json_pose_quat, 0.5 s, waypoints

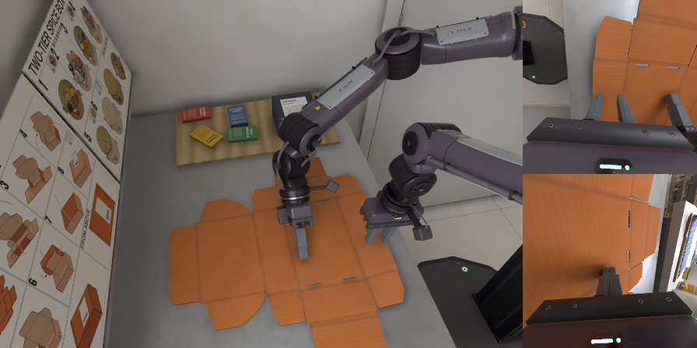R 623 -45 878, 1 68 -74, -2 74 68, 0. L 459 -30 915, 14 1 -99, 99 0 14, 25. Base. Camera 748 373 1653, -7 -65 -75, -99 16 -5
{"right": {"position": [0.623, -0.045, 0.878], "rotation": [0.008, -0.006, 0.932, 0.363], "gripper": 0.000}, "left": {"position": [0.459, -0.030, 0.915], "rotation": [0.045, 0.705, 0.706, 0.052], "gripper": 0.025}, "base": [0.000, 0.000, 0.000]}

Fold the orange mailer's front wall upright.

{"right": {"position": [0.622, -0.045, 0.874], "rotation": [0.006, -0.005, 0.933, 0.360], "gripper": 0.005}, "left": {"position": [0.460, -0.030, 0.915], "gripper": 0.050}}
